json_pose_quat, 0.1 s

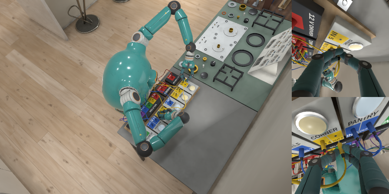R 232 -236 80, -66 39 -64, -66 -71 24, 3, tips 0 -9 145, 12 12 147, -12 10 145. L 397 39 81, -10 -68 -72, 100 -6 -8, 0, tips 0 7 145, 12 -1 143, -12 -12 145. Base. Camera 384 -852 1475, -17 46 -87, 98 11 -13
{"right": {"position": [0.232, -0.236, 0.080], "rotation": [0.046, -0.825, 0.375, 0.421], "gripper": 0.003, "thumb": [0.000, -0.009, 0.145], "index": [0.012, 0.012, 0.147], "middle": [-0.012, 0.010, 0.145]}, "left": {"position": [0.397, 0.039, 0.081], "rotation": [0.227, 0.667, 0.646, -0.295], "gripper": 0.000, "thumb": [0.000, 0.007, 0.145], "index": [0.012, -0.001, 0.143], "middle": [-0.012, -0.012, 0.145]}, "base": [0.000, 0.000, 0.000]}

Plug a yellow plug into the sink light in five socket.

{"right": {"position": [0.232, -0.237, 0.080], "gripper": 0.000, "thumb": [0.000, 0.006, 0.137], "index": [0.012, -0.004, 0.141], "middle": [-0.012, 0.000, 0.141]}, "left": {"thumb": [0.000, -0.004, 0.139], "index": [0.012, 0.004, 0.141], "middle": [-0.012, 0.002, 0.139]}}
